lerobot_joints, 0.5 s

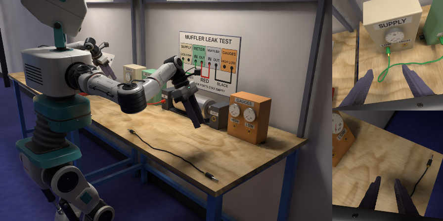R joints 105 98 -94 119 -114 100 92, 352 -571 130, 17 -42 -89, -96 -26 -6, 36. L joints 85 66 -72 117 -113 83 43, 534 315 151, 54 4 -84, -7 -99 -10, 76. Torso joints 334. Base. Camera -543 -1283 585, 66 67 -33, 71 -70 0
{"right_j1.pos": 105.4, "right_j2.pos": 98.2, "right_j3.pos": -93.8, "right_j4.pos": 119.3, "right_j5.pos": -113.9, "right_j6.pos": 99.6, "right_j7.pos": 92.3, "right_grip.pos": 28, "left_j1.pos": 84.7, "left_j2.pos": 66.2, "left_j3.pos": -72.2, "left_j4.pos": 116.6, "left_j5.pos": -112.8, "left_j6.pos": 83.1, "left_j7.pos": 43.4, "left_grip.pos": 59, "t1.pos": 334.2, "forward.pos": 0.0, "left.pos": 0.0, "turn_left.pos": 0.0}

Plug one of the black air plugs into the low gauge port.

{"right_j1.pos": 105.2, "right_j2.pos": 111.0, "right_j3.pos": -98.6, "right_j4.pos": 116.3, "right_j5.pos": -121.5, "right_j6.pos": 96.0, "right_j7.pos": 89.2, "right_grip.pos": 28, "left_j1.pos": 86.4, "left_j2.pos": 67.9, "left_j3.pos": -70.8, "left_j4.pos": 119.2, "left_j5.pos": -110.2, "left_j6.pos": 85.9, "left_j7.pos": 43.5, "left_grip.pos": 78, "t1.pos": 334.9, "forward.pos": -0.1, "left.pos": 0.0, "turn_left.pos": 0.0}
